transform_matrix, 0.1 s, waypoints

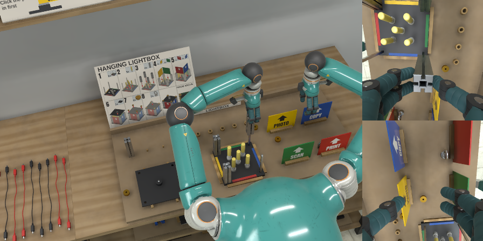R 459 -278 219, 0 0 -100, -100 3 0, 50, tips 0 -34 146, 12 33 147, -12 33 147. L 467 -57 219, -1 -2 -100, 100 -1 -1, 21, tips 0 20 145, 12 -18 146, -12 -18 147. Base. Camera -558 350 1549, 63 -8 -77, -22 -97 -8
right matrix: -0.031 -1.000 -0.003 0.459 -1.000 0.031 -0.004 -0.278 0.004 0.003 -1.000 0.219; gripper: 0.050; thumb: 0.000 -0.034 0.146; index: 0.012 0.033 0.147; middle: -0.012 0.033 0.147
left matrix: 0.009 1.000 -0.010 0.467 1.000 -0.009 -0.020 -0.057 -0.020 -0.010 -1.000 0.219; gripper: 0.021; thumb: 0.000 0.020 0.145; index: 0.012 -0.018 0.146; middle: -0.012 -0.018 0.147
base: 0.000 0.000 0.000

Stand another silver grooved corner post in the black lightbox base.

right matrix: -0.029 -1.000 -0.001 0.459 -1.000 0.029 -0.001 -0.278 0.001 0.001 -1.000 0.219; index: 0.012 0.034 0.147
left matrix: 0.010 1.000 -0.010 0.467 1.000 -0.010 -0.021 -0.056 -0.021 -0.009 -1.000 0.203; gripper: 0.007; thumb: 0.000 0.006 0.140; index: 0.012 -0.009 0.143; middle: -0.012 -0.006 0.142
